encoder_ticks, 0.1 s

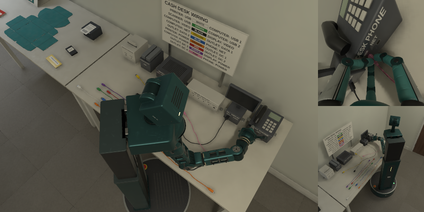R joints 2 11 94 74 -50 113, 595 147 54, 51 53 -67, -47 -48 -74, 6, tips 0 -1 143, 15 8 152, -13 8 152. Torso joints 595. Base. Camera 20 -381 1292, 4 53 -85, 99 -12 -3
2066,2178,3117,2885,1479,3330,6,0,-1,143,15,8,152,-13,8,152,595,0,0,2048

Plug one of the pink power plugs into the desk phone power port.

2073,2172,3133,2881,1470,3341,6,0,-2,143,14,8,151,-13,8,151,595,0,0,2048
